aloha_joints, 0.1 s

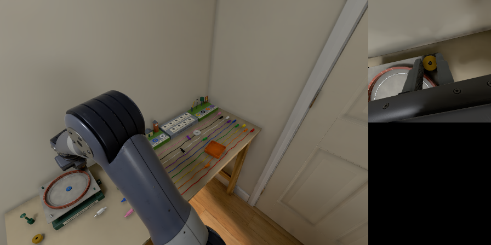R joints -16 37 82 -8 34 16, 617 136 868, 46 5 -89, 10 -100 0, 24. Torso joints 390. Base. Camera 5 96 1428, 59 -52 -62, -66 -75 0
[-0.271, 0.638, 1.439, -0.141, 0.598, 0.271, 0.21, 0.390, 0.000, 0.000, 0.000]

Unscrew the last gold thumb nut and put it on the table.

[-0.205, 0.637, 1.441, 0.169, 0.581, -0.308, 0.12, 0.390, 0.000, 0.000, 0.000]
